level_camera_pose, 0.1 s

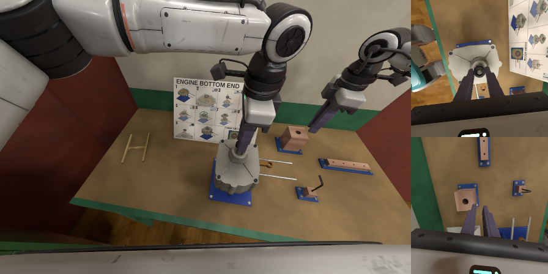R 394 366 344, 0 100 -1, -36 0 -93, 16. L 105 318 239, 0 100 0, 15 0 99, 30. Base. Camera 550, 0 77 63, 100 0 0
R599591336500600499464500407016 L526579310500600500515500599030 B500500500

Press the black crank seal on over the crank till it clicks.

R598591336 L526584310500600500515500599000
